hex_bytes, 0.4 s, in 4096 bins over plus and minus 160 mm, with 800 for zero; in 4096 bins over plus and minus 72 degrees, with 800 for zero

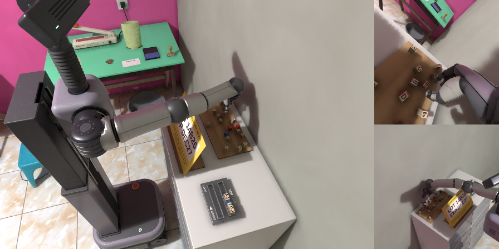R 167 839 806, 1 98 -20, -3 20 98, 13, tips 13 22 104, 13 57 105, 5 37 62, -8 34 56. Base. Camera 899, -1 76 65, 100 2 0

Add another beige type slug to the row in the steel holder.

85481F852800800800D7C800800800800800800800800800800800800800800800
